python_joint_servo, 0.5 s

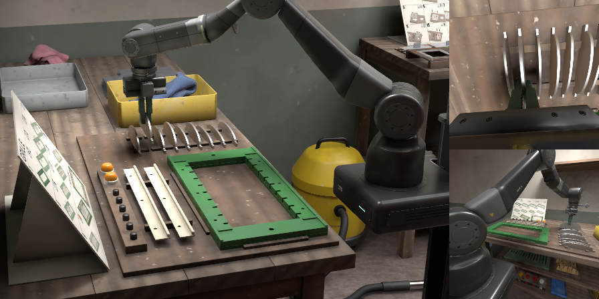R joints 29 59 46 0 75 60, 621 -387 952, 0 0 -100, -100 -2 0, 6. Torso joints 469. Base. Camera 968 1551 1625, -26 -89 -36, -96 28 0
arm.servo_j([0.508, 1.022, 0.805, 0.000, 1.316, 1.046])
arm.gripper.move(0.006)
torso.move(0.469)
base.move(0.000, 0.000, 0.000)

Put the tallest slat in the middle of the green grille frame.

arm.servo_j([0.451, 0.881, 0.990, 0.001, 1.275, 0.897])
arm.gripper.move(0.000)
